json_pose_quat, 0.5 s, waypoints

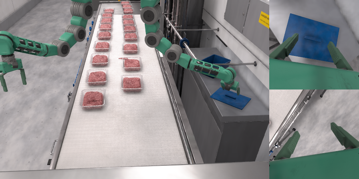R 601 -405 1303, 18 9 -98, 94 -32 14, 104. L -48 828 1025, -53 29 -80, 48 88 0, 98. Base. Camera 1580 470 2000, -82 -18 -54, -21 98 0
{"right": {"position": [0.601, -0.405, 1.303], "rotation": [0.015, 0.807, 0.581, 0.101], "gripper": 0.104}, "left": {"position": [-0.048, 0.828, 1.025], "rotation": [0.306, -0.237, -0.919, -0.077], "gripper": 0.098}, "base": [0.000, 0.000, 0.000]}

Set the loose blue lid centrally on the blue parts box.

{"right": {"position": [0.600, -0.405, 1.302]}, "left": {"position": [-0.073, 0.841, 0.973], "rotation": [0.306, -0.238, -0.918, -0.079]}}
